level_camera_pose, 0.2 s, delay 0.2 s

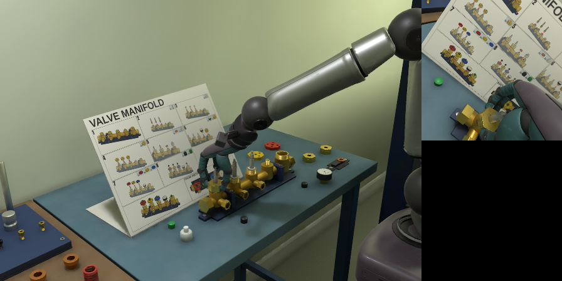R 6 547 1029, 0 100 -1, -78 1 63, 29, tips 14 24 124, 24 68 125, 7 69 125, -10 43 56, -22 42 51. Base. Camera 632, 0 38 92, 100 1 0
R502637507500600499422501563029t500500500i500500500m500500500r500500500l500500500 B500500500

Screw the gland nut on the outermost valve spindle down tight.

R502636508500600500495500600014t503520495i498490497m500490496l501500500
